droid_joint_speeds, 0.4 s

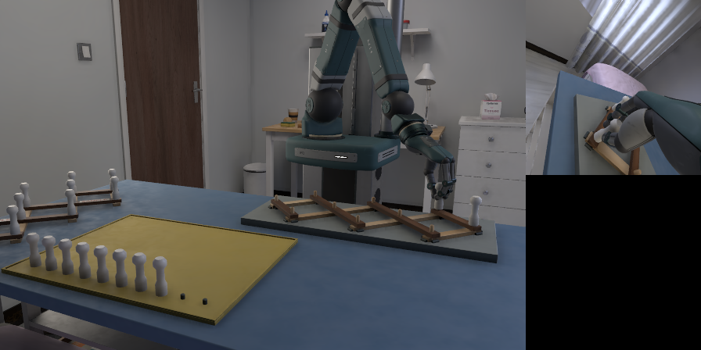R joints -57 19 132 -15 0, 315 420 856, 7 11 -99, 54 83 13, 3, tips 15 37 124, 25 56 125, 7 52 125. Torso joints 549. Base. Camera 1372 641 1127, -81 -54 -22, -56 83 -1

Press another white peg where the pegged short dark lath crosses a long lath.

[0.00, 0.06, 0.00, -0.05, 0.00, 1.00, 0.000, 0.000, 0.000, 0.000, 0.000, 0.000, 0.000, 0.000, 0.000, 0.000, 0.000, 0.000, 0.000]
